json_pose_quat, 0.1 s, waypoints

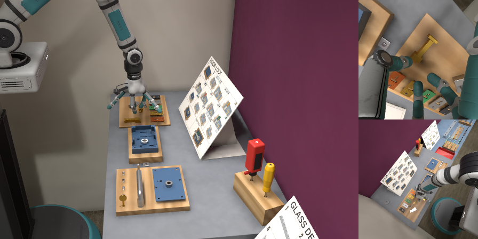R 514 126 898, 2 2 -100, 30 95 3, 35, tips 0 -29 146, 113 -37 129, 14 20 146, -14 20 146, -113 -37 129. Base. Camera 452 -1350 1713, 15 85 -51, 99 -16 2
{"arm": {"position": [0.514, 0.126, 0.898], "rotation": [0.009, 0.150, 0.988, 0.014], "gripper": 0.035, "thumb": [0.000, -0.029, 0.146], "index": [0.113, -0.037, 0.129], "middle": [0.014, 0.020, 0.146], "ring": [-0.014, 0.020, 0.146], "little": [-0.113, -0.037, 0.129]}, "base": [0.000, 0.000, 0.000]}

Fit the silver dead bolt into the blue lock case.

{"arm": {"position": [0.511, 0.160, 0.894], "rotation": [0.006, 0.177, 0.984, 0.010], "gripper": 0.024, "thumb": [0.000, -0.020, 0.142], "index": [0.110, -0.035, 0.132], "middle": [0.010, 0.013, 0.143], "ring": [-0.009, 0.014, 0.142], "little": [-0.111, -0.036, 0.131]}}
